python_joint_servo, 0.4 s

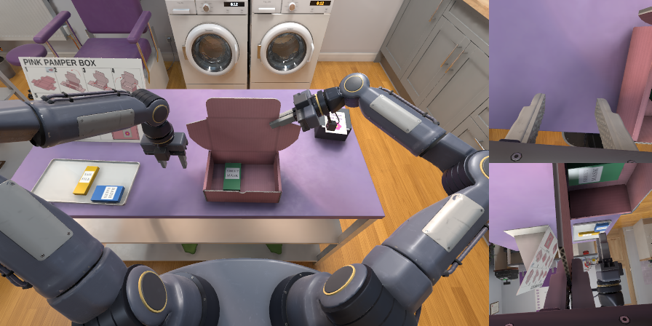R joints 46 62 77 85 -24 62 114, 526 -89 209, 0 86 -51, -100 2 4, 3. L joints 25 30 37 106 -43 61 32, 442 215 119, 0 0 -100, -3 -100 0, 53. Torso joints 489. Base. Head 0 55. Camera 45 -1 692, 57 0 -82, 0 -100 0
right.servo_j([0.805, 1.088, 1.342, 1.490, -0.420, 1.079, 1.988])
right.gripper.move(0.003)
left.servo_j([0.444, 0.521, 0.653, 1.842, -0.759, 1.072, 0.560])
left.gripper.move(0.053)
torso.move(0.489)
base.move(0.000, 0.000, 0.000)
head.move(-0.001, 0.960)

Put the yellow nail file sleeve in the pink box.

right.servo_j([0.805, 1.090, 1.342, 1.489, -0.418, 1.079, 1.989])
right.gripper.move(0.004)
left.servo_j([0.734, 0.498, 0.644, 1.764, -0.754, 1.048, 0.213])
head.move(0.001, 0.958)
